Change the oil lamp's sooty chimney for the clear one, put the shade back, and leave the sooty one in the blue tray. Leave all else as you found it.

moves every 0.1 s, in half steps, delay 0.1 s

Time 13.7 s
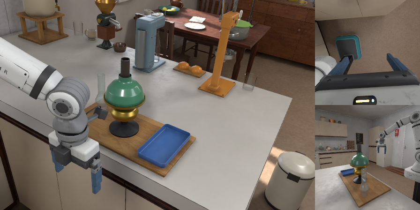C533 R461637370501600500586500449110e376541378

hold
B504500500
B513500500
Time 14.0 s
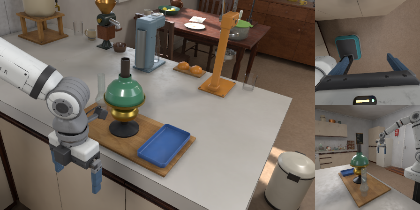C533 R461637371501600500586500449110e377541378

B524500500
B534500500
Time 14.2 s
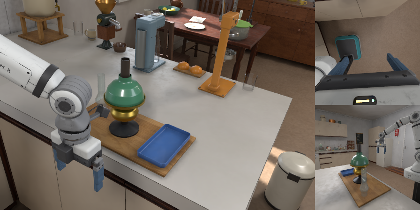C533 R463637375501600500586500449110e379541382

B541500500
B543500500
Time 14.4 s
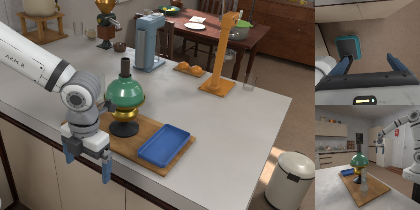C533 R469637384501600500586500449110e383541389

B541500500
B535500500
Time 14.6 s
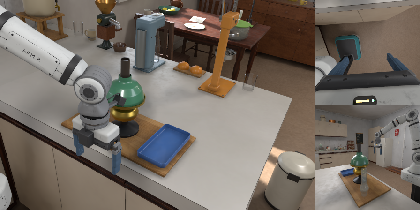C533 R472637390501600500586500449110e388541397

B526500500
B514500500
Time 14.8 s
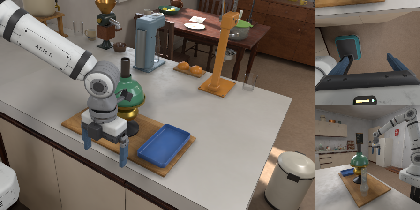C533 R475637396500600500586500449110e391541402

hold
hold
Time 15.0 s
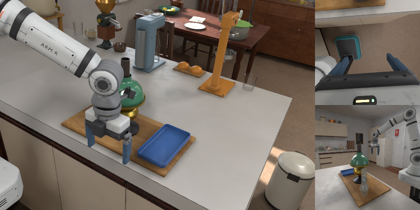C533 R476637396500600500586500449110e391541403

hold
hold
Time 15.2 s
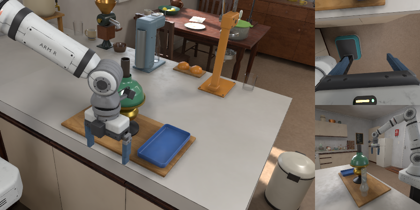C533 R476637396501600500586500449110e391541403

hold
hold
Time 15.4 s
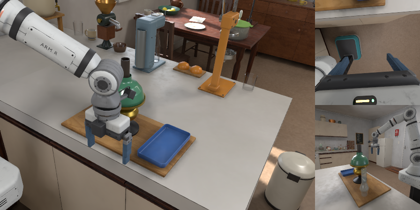C533 R476637396501600500586500449110e391541403

hold
R501486518500500500460
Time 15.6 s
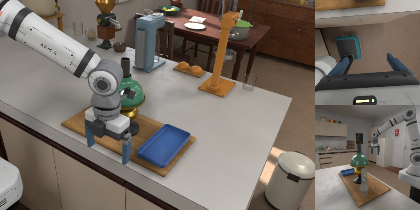C533 R476637396500600500586500449110e391541403

R501470536500500500460
R501452560500500500460
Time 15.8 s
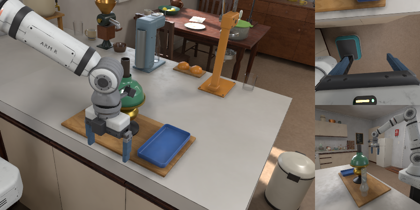C533 R476633400501600500586499449104e390540404

R502440576500500500460
R502432585500500500465
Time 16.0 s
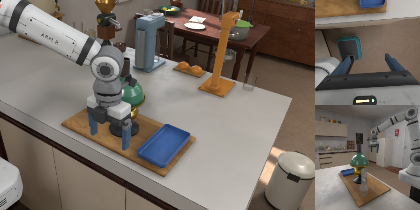C533 R476626409501600500586499449086e388540405

R502428587
R503428588
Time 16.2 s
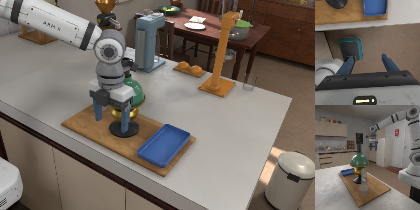C533 R476619418501600500586499449068e386539407

R503430589
R504434592
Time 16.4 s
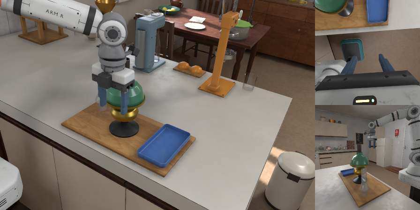C533 R476613425501600500586499449064e386539409

R503438594
R504442597
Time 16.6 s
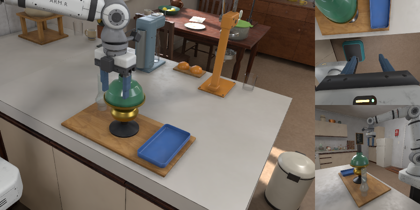C533 R476605438501600500586499449064e387540411

R502448600
R502456605
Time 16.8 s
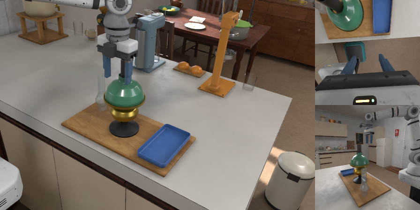C533 R477600446501600500586499449064e390541414

R503464607
R504474610
